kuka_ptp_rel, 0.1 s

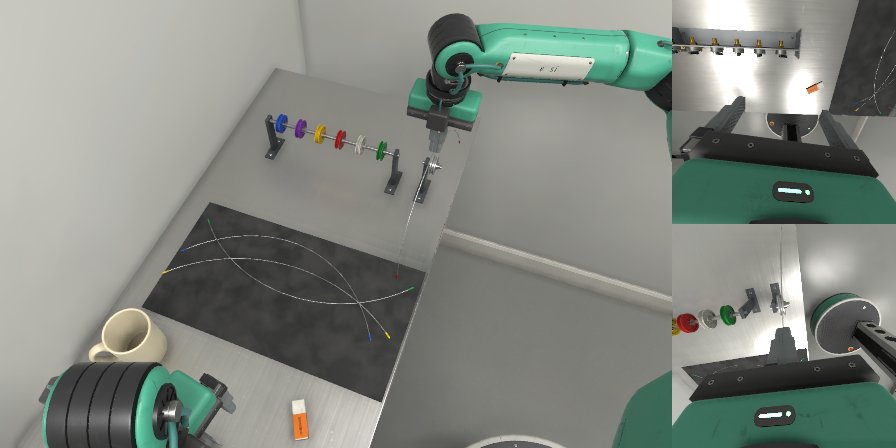R joints 112 67 -100 100 -79 99 -65, 554 -429 174, 0 1 -100, -99 -13 0, 0. L joints 99 37 -69 94 -80 115 -119, 580 195 268, 0 0 -100, 0 -100 0, 110. Torso joints 553. Base. Camera 379 175 858, 30 -45 -84, -86 -50 -4

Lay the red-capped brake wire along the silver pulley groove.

R: PTP_REL {A1 -0.87, A2 0.89, A3 -0.14, A4 -0.62, A5 -0.66, A6 -0.88, A7 -1.31}
